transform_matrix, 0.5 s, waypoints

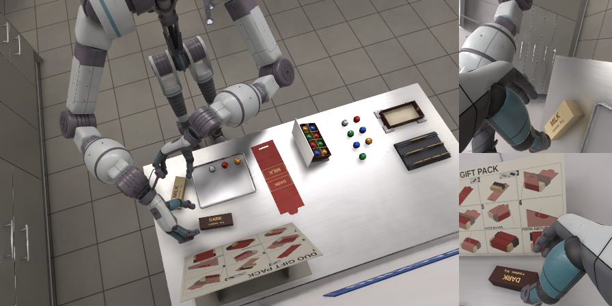R 704 -256 102, 21 62 -76, 95 -31 1, 72, tips 21 12 153, 30 104 155, 6 104 155. L 520 -238 112, 54 -35 -77, 56 83 1, 72, tips 22 -11 154, 30 -104 155, 6 -104 155. Camera 1008 -185 1218, -38 13 -91, 45 89 -6
right matrix: 0.231 0.951 0.207 0.704 0.725 -0.310 0.615 -0.256 0.649 0.008 -0.761 0.102; gripper: 0.072; thumb: 0.021 0.012 0.153; index: 0.030 0.104 0.155; middle: 0.006 0.104 0.155
left matrix: -0.633 0.559 0.535 0.520 0.434 0.829 -0.354 -0.238 -0.642 0.008 -0.767 0.112; gripper: 0.072; thumb: 0.022 -0.011 0.154; index: 0.030 -0.104 0.155; middle: 0.006 -0.104 0.155

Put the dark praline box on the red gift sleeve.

right thumb: 0.022 0.011 0.153
left matrix: -0.629 0.567 0.532 0.557 0.439 0.824 -0.358 -0.264 -0.641 0.008 -0.767 0.028; gripper: 0.060; thumb: 0.022 -0.018 0.154; index: 0.030 -0.096 0.155; middle: 0.006 -0.097 0.155
